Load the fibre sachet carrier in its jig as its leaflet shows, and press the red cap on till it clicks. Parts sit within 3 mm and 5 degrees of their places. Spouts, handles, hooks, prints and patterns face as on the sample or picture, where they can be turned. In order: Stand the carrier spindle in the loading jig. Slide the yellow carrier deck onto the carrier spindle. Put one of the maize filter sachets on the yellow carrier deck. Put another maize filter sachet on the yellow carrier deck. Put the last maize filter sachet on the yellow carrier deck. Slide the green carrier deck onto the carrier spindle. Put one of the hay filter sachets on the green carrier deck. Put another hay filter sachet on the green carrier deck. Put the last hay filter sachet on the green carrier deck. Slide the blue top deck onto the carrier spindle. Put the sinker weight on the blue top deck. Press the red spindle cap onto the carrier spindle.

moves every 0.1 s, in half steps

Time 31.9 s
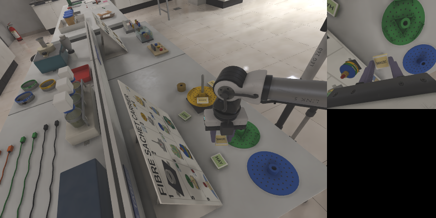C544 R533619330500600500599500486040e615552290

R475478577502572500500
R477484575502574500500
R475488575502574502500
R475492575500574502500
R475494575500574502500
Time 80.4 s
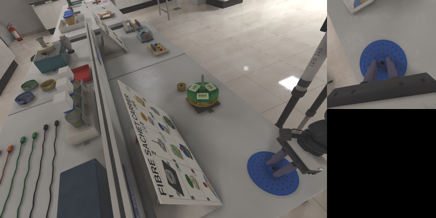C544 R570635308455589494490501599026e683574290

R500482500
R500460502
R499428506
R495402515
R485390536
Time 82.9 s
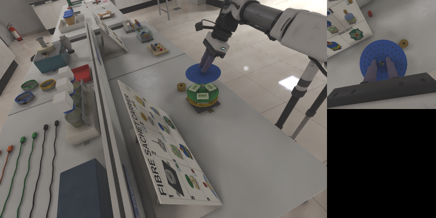C544 R528593397454589494487500599026e584541315

hold
hold
R500506500
R502516500
R502522500
R500522500
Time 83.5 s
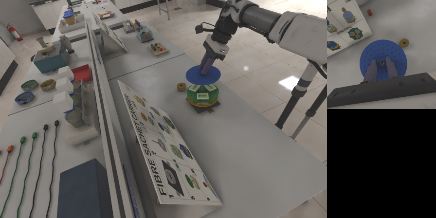C544 R528596397454589494487500599026e583543315

R500520500
R500522500
R500530500
R500538500
R500546500
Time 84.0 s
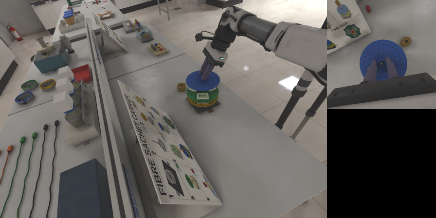C544 R528604397454589494487500599026e582546315

R500548500
R500540500
R500526500
R500512500
hold
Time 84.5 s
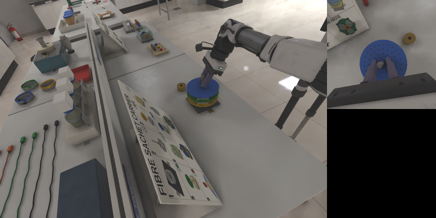C544 R528612397454589494487500599026e581550315

hold
hold
R500500500500500500535
hold
hold
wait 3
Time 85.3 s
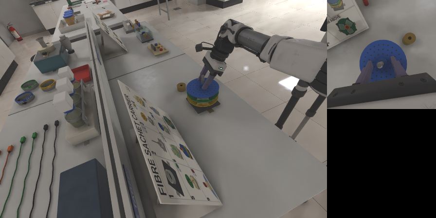C544 R528612397454589494487500599059e581550315

hold
hold
R500492500500502498500
R502480500501506494500
R504468501501516486500
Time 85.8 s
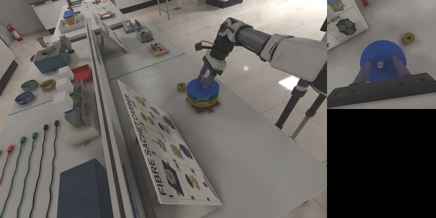C544 R529610397456590495489500599061e581549314

R506458499501530474500
R509454498499540465500
R511456496497546461500
R511456496493546462500
R511454496491544464500
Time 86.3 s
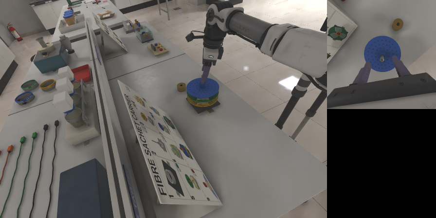C544 R531599396485599503524500597061e582547315

R509454496491534472500
R505462497495520483500
R503476496498510491500
R500490498
hold
